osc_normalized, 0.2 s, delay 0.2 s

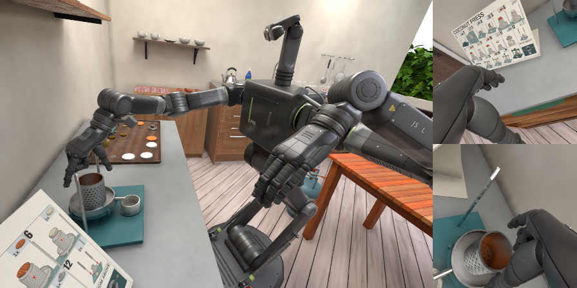R 685 -9 156, 0 1 -100, 90 43 1, 72, tips 15 -12 123, 15 105 124, 6 43 74, -10 40 66, -22 39 60. L 344 367 294, 0 0 -100, -100 1 0, 96, tips 15 12 123, 21 -106 124, 4 -106 125, -13 -107 122, -28 -104 102. Base. Camera 657 587 535, -50 -76 -42, -86 49 13

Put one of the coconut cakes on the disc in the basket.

[-0.046, -0.030, 0.180, 0.000, 0.000, 0.000, -0.08, 0.000, 0.060, 0.002, 0.000, -0.030, -0.002, 0.000, 0.000, 0.000, 0.000, 0.000, 0.000, 0.000, 0.000, 0.000, 0.000, 0.000, 0.000, 0.000, 0.000, 0.000, -1.00, 0.000, 0.000, 0.000, 0.000, 0.000, 0.000, 0.000, 0.000, 0.000, 0.000, 0.000, 0.000, 0.000, 0.000, 0.000, 0.000, 0.000, 0.000]
